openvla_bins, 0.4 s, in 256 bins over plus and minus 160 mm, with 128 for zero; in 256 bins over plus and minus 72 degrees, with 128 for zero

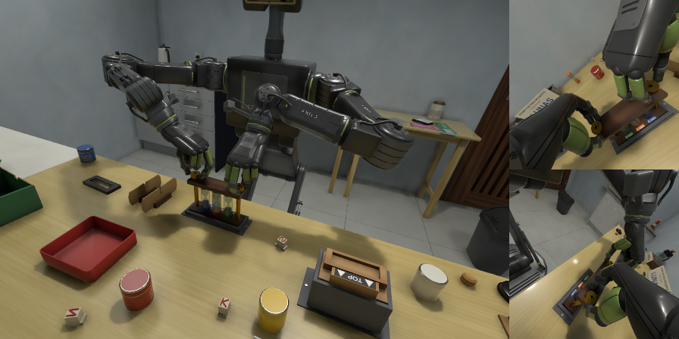R -160 6 665, -6 88 48, 98 13 -11, 25, tips 16 27 124, 24 67 125, 5 66 125, -10 41 58, -22 40 53. L -39 40 624, -6 87 49, 44 -41 79, 25, tips 13 -26 124, 24 -65 125, 7 -67 125, -9 -41 57, -22 -41 52. Base. Camera 466, 7 -88 -48

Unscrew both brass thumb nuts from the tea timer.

127 127 128 131 81 103 98 128 125 128 128 130 128 129 131 128 128 128 133 128 128 133 129 128 127 131 81 102 99 130 130 128 128 123 128 128 125 128 127 129 134 128 129 131 128 128 128
